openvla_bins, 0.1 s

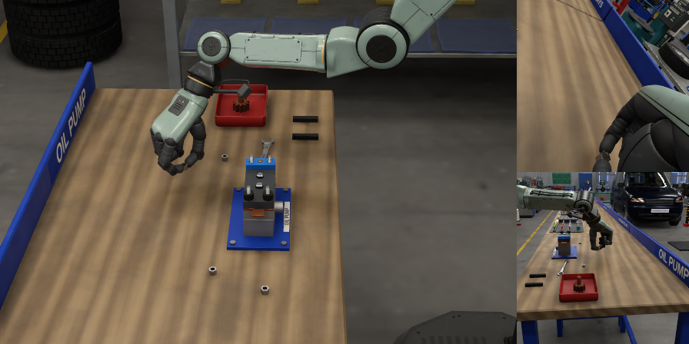R -158 -5 1804, 1 83 56, -72 39 -57, 2, tips 22 40 128, 24 68 131, 8 53 82, -14 50 73. Base. Camera 1859, -2 -83 -56

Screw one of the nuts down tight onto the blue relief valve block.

128 114 118 128 127 128 0 128 128 128 128 128 128 128 128 128 128 128 128 128 128 128
